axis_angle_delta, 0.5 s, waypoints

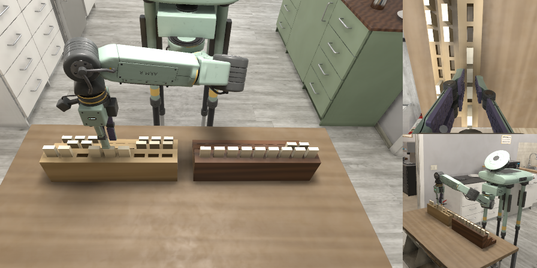R 645 -215 173, -1 1 -100, 100 0 -1, 18. Base. Camera 1135 -19 742, -67 8 -74, 4 100 7

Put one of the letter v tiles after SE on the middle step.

position: 0.0 0.1 -4.3; rotation: -0.87 -0.49 -0.05 0.5; gripper: 1.8
base: 0.0 0.0 0.0
